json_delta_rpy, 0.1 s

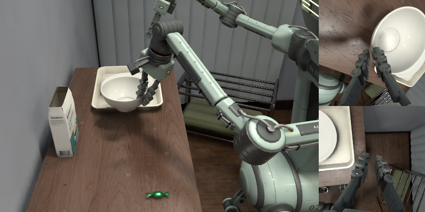R 614 -431 950, 38 -15 -91, -26 -96 5, 15. L 648 7 920, 26 -22 -94, 72 -61 34, 11. Camera 649 818 1443, -5 -82 -56, -100 6 0

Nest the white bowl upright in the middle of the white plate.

{"left": {"position": {"x": 1.2, "y": -23.7, "z": 0.8}, "rotation": {"roll": 0.0, "pitch": 0.0, "yaw": -1.0}, "grip": 0.00}}
